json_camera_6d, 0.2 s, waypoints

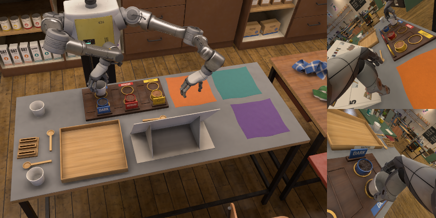R -365 -124 1887, -3 67 74, -71 51 -49, 61, tips 12 9 134, 25 84 135, 6 89 135, -11 86 131. L 154 -100 1806, -3 67 74, 94 -23 25, 79, tips 11 -3 134, 25 -98 136, 7 -99 135, -11 -99 132. Base. Camera 2231, 3 -67 -74
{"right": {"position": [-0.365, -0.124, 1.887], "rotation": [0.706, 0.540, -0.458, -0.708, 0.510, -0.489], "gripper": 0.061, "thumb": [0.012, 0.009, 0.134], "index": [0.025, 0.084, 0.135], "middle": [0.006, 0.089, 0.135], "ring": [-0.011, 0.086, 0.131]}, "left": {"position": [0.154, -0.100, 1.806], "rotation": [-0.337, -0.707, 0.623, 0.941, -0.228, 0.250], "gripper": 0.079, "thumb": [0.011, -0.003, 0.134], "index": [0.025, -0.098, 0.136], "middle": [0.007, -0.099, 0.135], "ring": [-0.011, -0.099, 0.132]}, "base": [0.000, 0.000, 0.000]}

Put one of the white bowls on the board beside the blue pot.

{"right": {"position": [-0.365, -0.121, 1.889], "rotation": [0.706, 0.540, -0.458, -0.708, 0.510, -0.489], "gripper": 0.046, "thumb": [0.011, 0.033, 0.131], "index": [0.023, 0.072, 0.133], "middle": [0.006, 0.081, 0.134], "ring": [-0.011, 0.081, 0.131]}, "left": {"position": [0.154, -0.100, 1.806], "rotation": [-0.337, -0.706, 0.623, 0.941, -0.228, 0.250], "gripper": 0.079, "thumb": [0.011, -0.003, 0.134], "index": [0.025, -0.099, 0.136], "middle": [0.007, -0.100, 0.135], "ring": [-0.011, -0.099, 0.132]}, "base": [0.000, 0.000, 0.000]}
